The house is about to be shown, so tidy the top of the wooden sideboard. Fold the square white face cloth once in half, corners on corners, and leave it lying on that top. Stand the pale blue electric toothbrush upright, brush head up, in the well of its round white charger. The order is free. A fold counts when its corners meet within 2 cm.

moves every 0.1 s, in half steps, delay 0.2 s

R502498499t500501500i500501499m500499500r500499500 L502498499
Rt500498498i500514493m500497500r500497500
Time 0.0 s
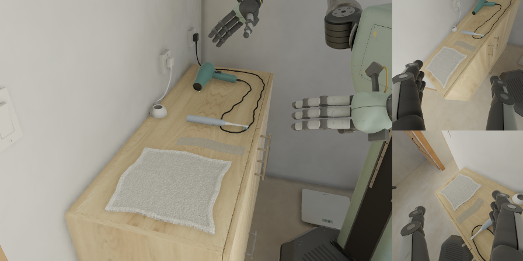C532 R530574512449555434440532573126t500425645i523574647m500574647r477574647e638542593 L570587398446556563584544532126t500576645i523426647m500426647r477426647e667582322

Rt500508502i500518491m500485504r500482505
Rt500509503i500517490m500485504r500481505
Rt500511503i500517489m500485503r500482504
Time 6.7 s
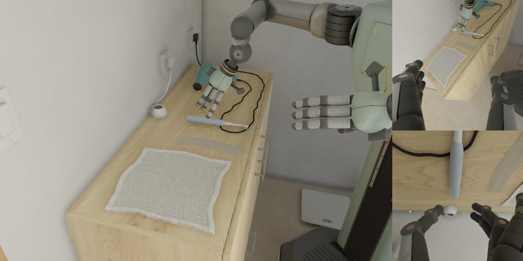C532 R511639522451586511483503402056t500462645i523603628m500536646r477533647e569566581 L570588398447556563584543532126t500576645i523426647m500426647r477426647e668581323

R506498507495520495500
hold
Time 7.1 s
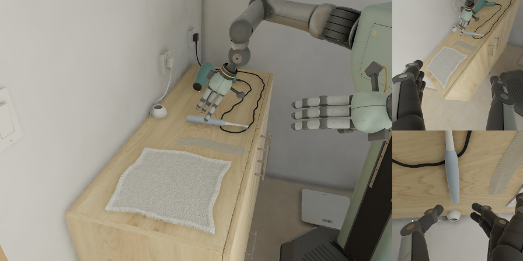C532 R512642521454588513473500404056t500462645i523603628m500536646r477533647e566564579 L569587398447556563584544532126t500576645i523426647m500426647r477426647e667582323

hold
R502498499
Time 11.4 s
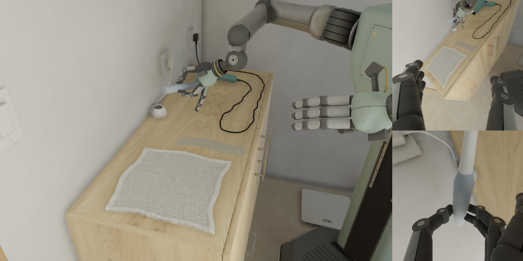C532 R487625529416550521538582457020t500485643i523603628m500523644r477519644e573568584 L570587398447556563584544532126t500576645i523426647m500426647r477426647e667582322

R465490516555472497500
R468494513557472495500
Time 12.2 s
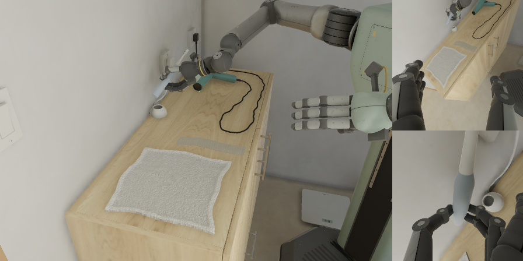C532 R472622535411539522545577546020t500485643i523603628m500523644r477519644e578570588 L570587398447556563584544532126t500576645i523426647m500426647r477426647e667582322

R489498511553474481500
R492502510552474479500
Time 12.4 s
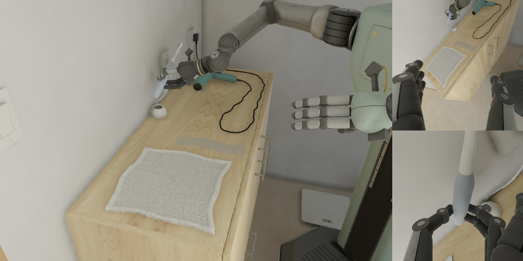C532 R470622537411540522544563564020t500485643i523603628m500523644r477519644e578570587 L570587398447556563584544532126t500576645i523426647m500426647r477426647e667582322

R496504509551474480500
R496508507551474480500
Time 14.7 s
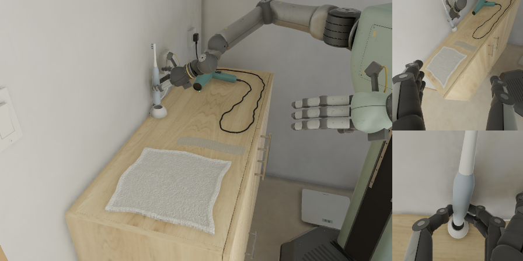C532 R463632541415548521520492598020t500485643i523603628m500523644r477519644e573569585 L570587398447556563584544532126t500576645i523426647m500426647r477426647e667582322

R504506499
R504508499
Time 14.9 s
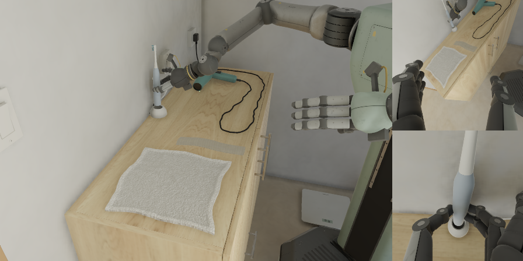C532 R463633541415548521520492598020t500485643i523603628m500523644r477519644e573569584 L569587398447556563584544532126t500576645i523426647m500426647r477426647e667582322

R504508499
R504508499
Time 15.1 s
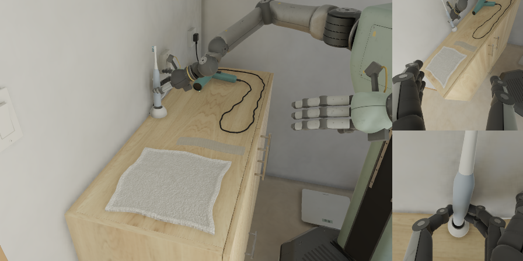C532 R463634541415548521520492598020t500485643i523603628m500523644r477519644e573570584 L569587398447556563584544532126t500576645i523426647m500426647r477426647e667582322

R502508499
R502508499
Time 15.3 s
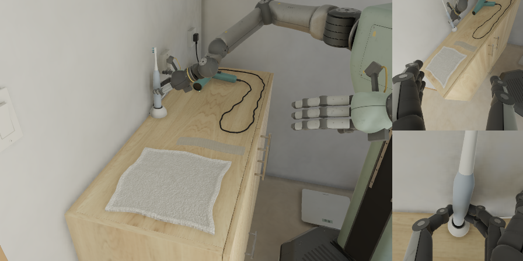C532 R463636541415548521520492598020t500485643i523603628m500523644r477519644e573570584 L570587398447556563584544532126t500576645i523426647m500426647r477426647e667582322

R504508499
R504506499
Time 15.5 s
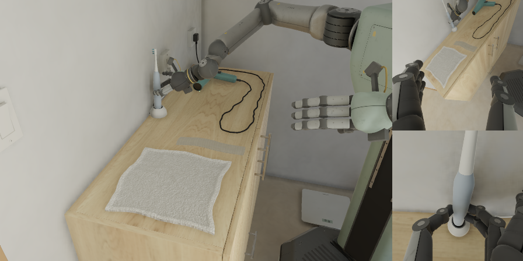C532 R463637541415548521520492598020t500485643i523603628m500523644r477519644e572570584 L570587398447556563584544532126t500576645i523426647m500426647r477426647e667582322

R502506499
R502508499
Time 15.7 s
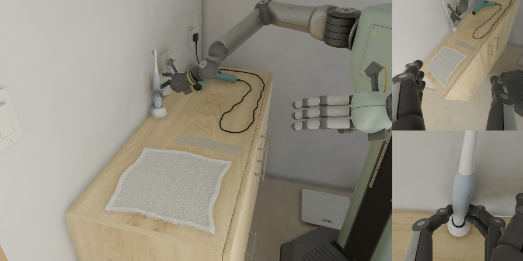C532 R463638541415548521520492598020t500485643i523603628m500523644r477519644e572570584 L569587398447556563584544532126t500576645i523426647m500426647r477426647e667582322

R502508499
R504508501
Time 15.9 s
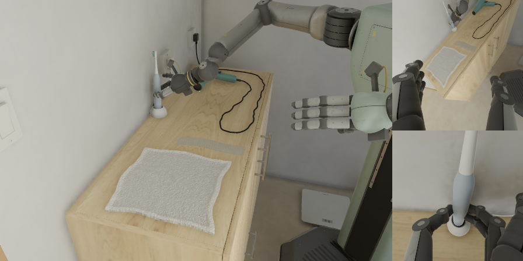C532 R463639541415548521520492598020t500485643i523603628m500523644r477519644e571570583 L570587398447556563584544532126t500576645i523426647m500426647r477426647e667582322

R504508501
R504508499
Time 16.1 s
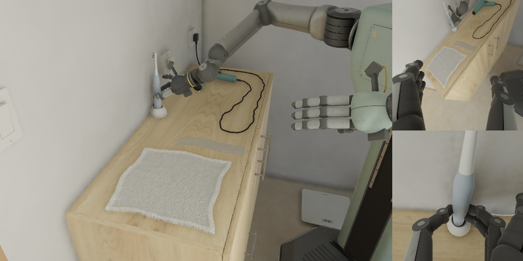C532 R463640541415548521520492598020t500485643i523603628m500523644r477519644e571570583 L569587398447556563584544532126t500576645i523426647m500426647r477426647e667582322

R504508499
R504510499
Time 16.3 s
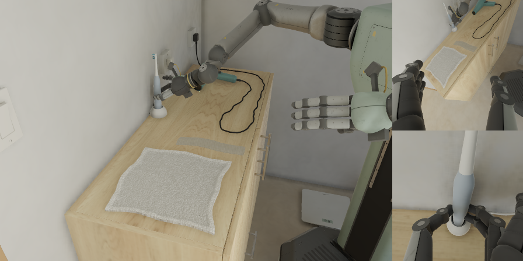C532 R463642541415548521520492598020t500485643i523603628m500523644r477519644e571570583 L569587398447556563584544532126t500576645i523426647m500426647r477426647e667582322

R502496499
hold
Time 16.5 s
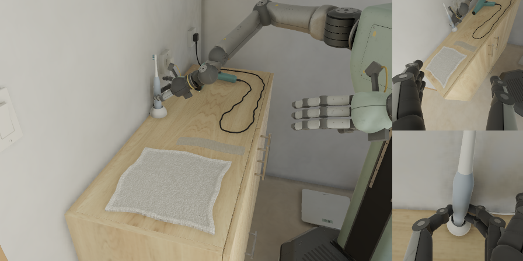C532 R463642541415548521520492598020t500485643i523603628m500523644r477519644e571571583 L570587398446556563584544532126t500576645i523426647m500426647r477426647e667582322

hold
hold
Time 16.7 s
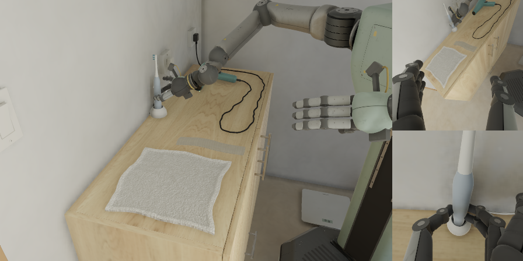C532 R464642541415548521520492598020t500485643i523603628m500523644r477519644e571571583 L570587397446556563584544532126t500576645i523426647m500426647r477426647e667582322

hold
hold
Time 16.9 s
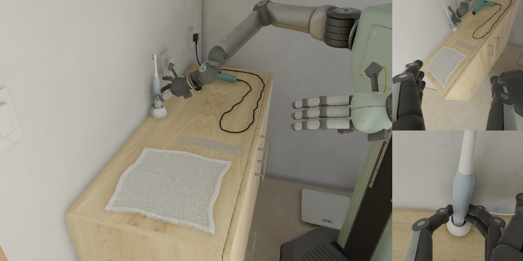C532 R463642541415548521520492598020t500485643i523603628m500523644r477519644e571571583 L569587398447556563584543532126t500576645i523426647m500426647r477426647e667582322

Li500498499r500498499
Li500491496r500491496
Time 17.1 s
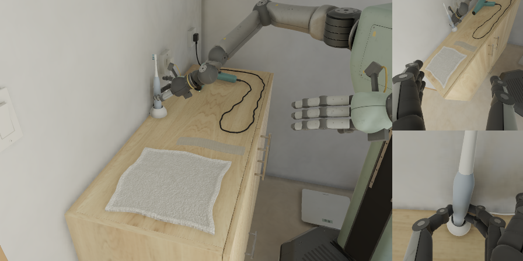C532 R463642541415548521520492598020t500485643i523603628m500523644r477519644e571571583 L570587398447556563584544532126t500576645i523426647m500426647r477426647e667582322

Li500483491r500483491
Li500481489r500481489
Li500480487r500480487
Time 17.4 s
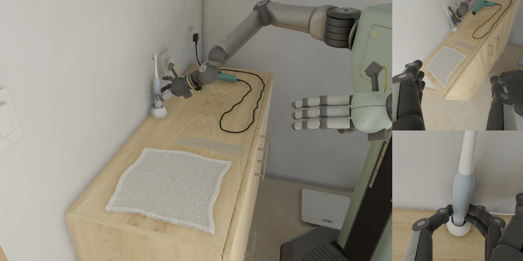C532 R463642541415548521520492598020t500485643i523603628m500523644r477519644e571571583 L570587398447556563584544532126t500576645i523424646m500426647r477424646e667582322

Li500485490r500485490
hold
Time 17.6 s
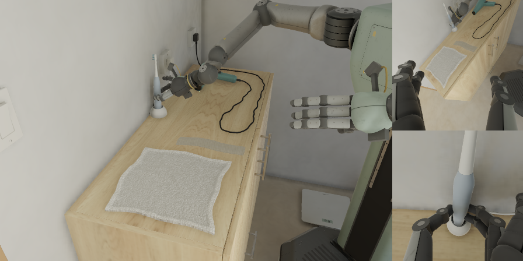C532 R463642541415548521520492598020t500485643i523603628m500523644r477519644e571571583 L570587398447556563584544532126t500576645i523412640m500426647r477412640e667582322

hold
Li500499499r500499499
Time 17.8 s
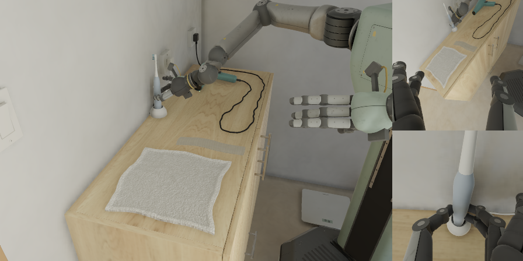C532 R463642541415548521520492598020t500485643i523603628m500523644r477519644e571571583 L570587398447556563584544532126t500576645i523399631m500426647r477399631e667582322

Rt500519491m500484495r500495498 Li500498498r500498498
Rt500501502m500500502r500510505
Rt500470509i500500501m500524507r500550504
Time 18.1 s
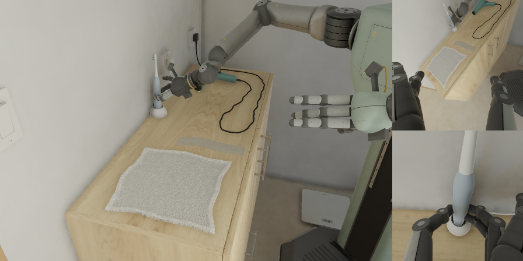C532 R463642541415548521520492598020t500485643i523603628m500523644r477519644e571571583 L570587398447556563584544532126t500576645i523399631m500426647r477399631e667582322

Rt500447505i500499501m500544503r500575490
Rt500442500i500499501m500542500r500570481
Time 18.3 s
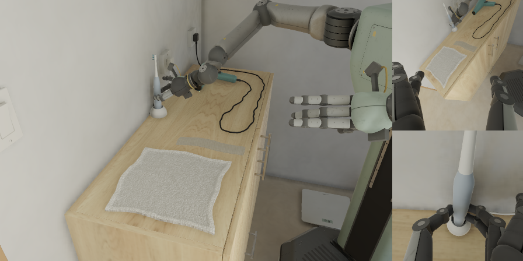C532 R463642541415548521520492598021t500486643i523603628m500525645r477521645e571571583 L570587398447556563584544532126t500576645i523399631m500426647r477399631e667582322

Rt500460495m500531495
Rt500477494m500515496r500517487
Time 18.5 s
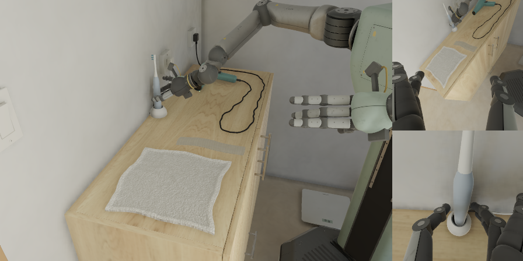C532 R463642541415548521520492598058t500467651i523604628m500543651r477559651e571571583 L570587398447556563584544532126t500576645i523399631m500426647r477399631e667582322

hold
Rr500506494
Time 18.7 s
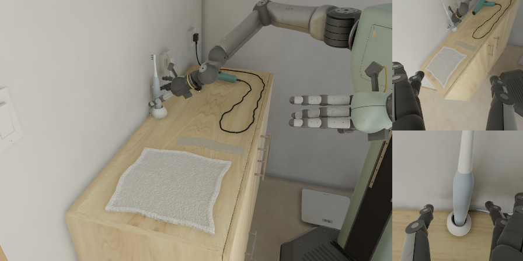C532 R463642541415548521520492598114t500435649i523602629m500567649r477595635e571571583 L570587398447556563584544532126t500576645i523399631m500426647r477399631e667582322

Rr500504496
Rt500498499
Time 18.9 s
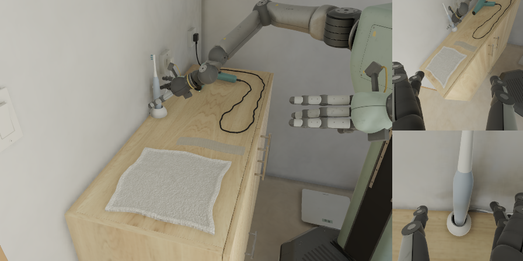C532 R463642541415548521520492598126t500428646i523602629m500573647r477598633e571571583 L570587398447556563584544532126t500576645i523399631m500426647r477399631e667582322

Li500498498r500498498
R510498497t500503499m500496500 L497500505494508508500t500496500m500504500
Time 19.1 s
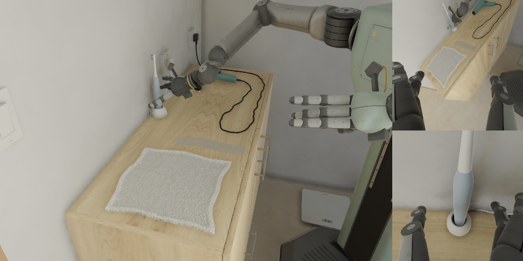C532 R463642541415548521520492598126t500426646i523602629m500574647r477599632e571571583 L570587398447556563584544532126t500576645i523399631m500426647r477399631e667582322

R522498496t500507500m500493500 L487504512486518518500t500493500m500508500
R533498493t500510500m500490500 L475510521477528531500t500490500i500498498m500510500r500498498
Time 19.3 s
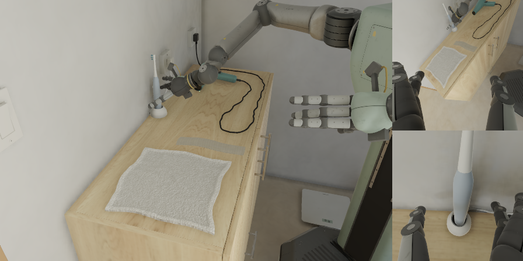C532 R463642541415548521520492598126t500425645i523602629m500574647r477598633e571571583 L569587398447556563584544532126t500575645i523399631m500426647r477399631e666582322

R541496491t500511500m500489500 L469514529469538539500t500489500m500510500
R546494487t500509500m500489500 L468514534464544543500t500490500m500510500
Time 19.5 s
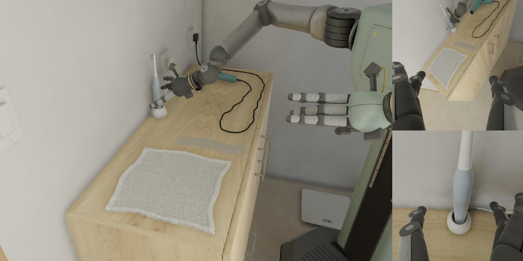C532 R465642541415548521520492598124t500428645i523602629m500570647r477598633e572570583 L568588399447556564583550525125t500572645i523399631m500430647r477399631e665582323

R549494489499500498500t500508500m500489500 L466516536463544545500t500492500m500511500
R547492489499498496500t500506500m500489500 L467518538461544548500t500494500m500511500
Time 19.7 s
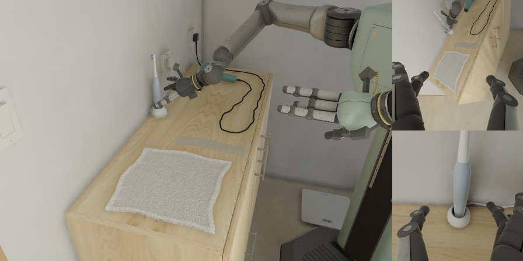C532 R469642540415548521520492598111t500434646i523602629m500564647r477598633e574570585 L564589402448556565577564507112t500566645i523400631m500436647r477400631e660583324

R547490489500496494500t500506499m500489499 L467520538461546548500t500495500m500511500
R546486485500496492500t500506499m500489500 L469520538461546546500t500494499m500511500
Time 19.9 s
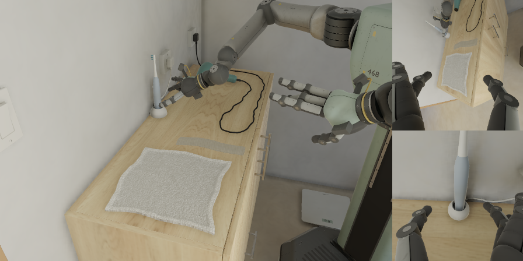C532 R475641538415549521520492598100t500439646i523602629m500557647r477598633e576570586 L560591406450556565564575485101t500561646i523400632m500442647r477400632e654584325

R543484484499496490500t500507499m500489500 L472522541461546546500t500493499m500511500
R533486477499496490500t500508499m500488500 L474522540463546545500t500492499m500511500
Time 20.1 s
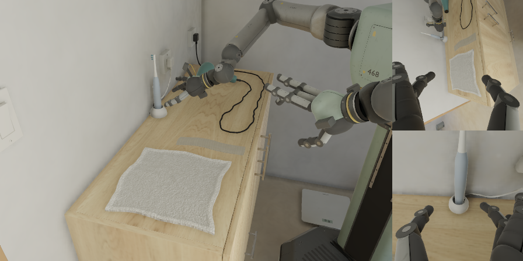C532 R479641537416551520518492598091t500442646i523602629m500551647r477598633e579569588 L556594410451557566546581463092t500558646i523400632m500449647r477400632e648584327

R522488465499496490500t500509500m500488500 L474522540463546545500t500491500m500512500
R507492457499496490500t500509500m500488500 L476524540461548546500t500491500m500512500e454486521
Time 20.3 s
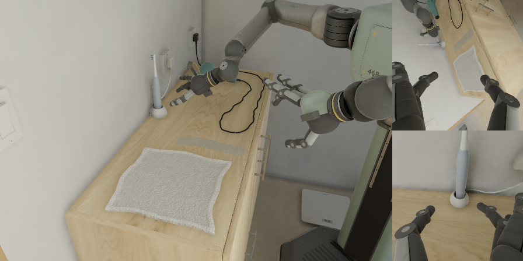C532 R484639535418554518516491598081t500446645i523602629m500544647r477598633e580569589 L553596415453559565524580445082t500554645i523400632m500455647r477400632e643584329

R496496455499496490500t500509500m500494500 L478526539460546544500t500491500m500511500e458482520
R490498455499496490500t500509500m500495500 L478528539460548544500t500491500m500505500
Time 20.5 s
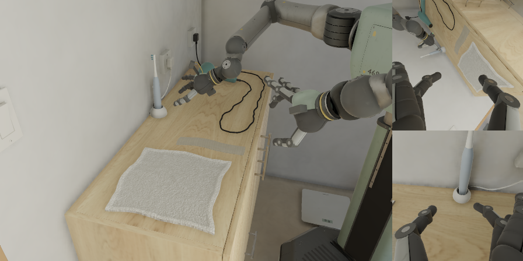C532 R487638531420558516513491599067t500451645i523602629m500536647r477598633e576569586 L549600421455561565494571429068t500549645i523400632m500463647r477400632e635582332

R487498458499498490500t500509500m500496500 L480526541462548543500t500491500m500504500
R485500461500496492500t500510500 L484526540462548542500t500490500
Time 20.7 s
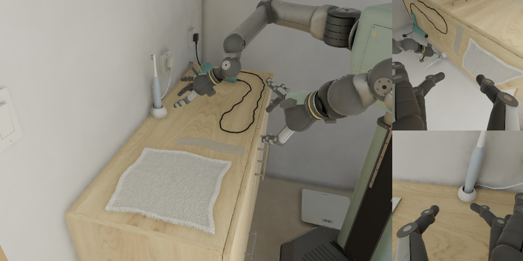C532 R486638527421560515512491599059t500455645i523602629m500532647r477598633e573569585 L547602424456563564476560424060t500546645i523400632m500468647r477400632e633581334

R483498459500496492500t500511500 L486528539462550542500t500489500
R485500459500496492500t500504499i500499501m500492498r500504497 L485528537462550542500t500496499i500498498m500507498r500498498
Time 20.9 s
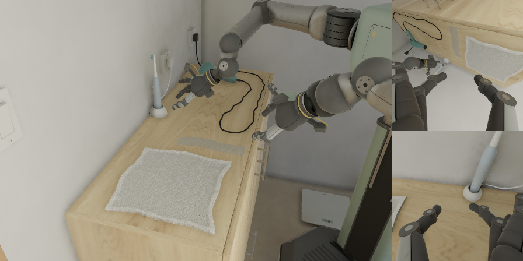C532 R484638521424563514510491599051t500461645i523602629m500529647r477598633e566569579 L543606429458566562448538424051t500540645i523400632m500471647r477400632e626579338

R485500459500496492500t500513497i500497503m500478493r500501499 L485528537462550542500t500487497i500501500m500521493r500501500
R483500461500496492500t500501500i500501500m500501500r500504496 L485528535461550540500t500498500i500497497m500499500r500497497
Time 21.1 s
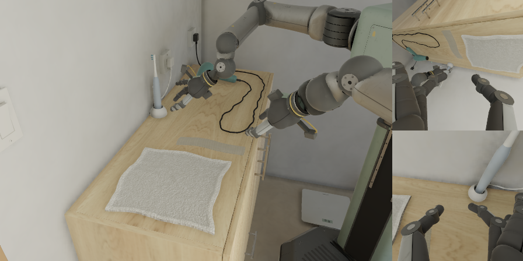C532 R482638517426566512508491599044t500466645i523602629m500528647r477598633e561568575 L541610434459569560429518431045t500534645i523400632m500472647r477400632e622577341

R483500461499496490500t500502500i500501500m500502501e463490462 L489530534461552538500t500498500i500497497m500498501r500497497
R485500461499496490500t500499501m500512503 L488530532461552538500t500501501i500495495m500488503r500495495
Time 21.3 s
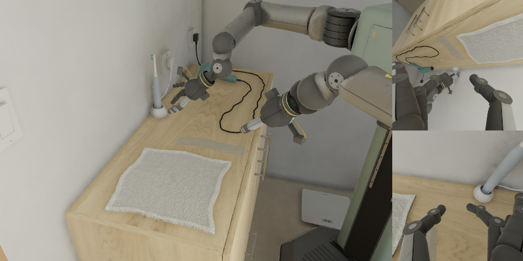C532 R480639513428568511506490599029t500470644i523601630m500517644r477600632e558568572 L539613438460571558416497445030t500530644i523402633m500483644r477402633e618575344

R485498461498496492500t500500501 L489530530462552537500i500497498r500497498
R486500462498494492500 L491528527462552537500
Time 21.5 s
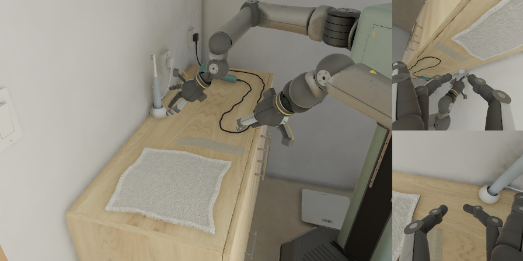C532 R478639510430570510505490599033t500471644i523603629m500521645r477601630e556568570 L538616440461574555410482460034t500530644i523402633m500478645r477402633e615574346

R484500463500494492500i500502498 L491528527460554536500i500496496r500496496
R484500463500496492500i500502498 L491528527459554534500
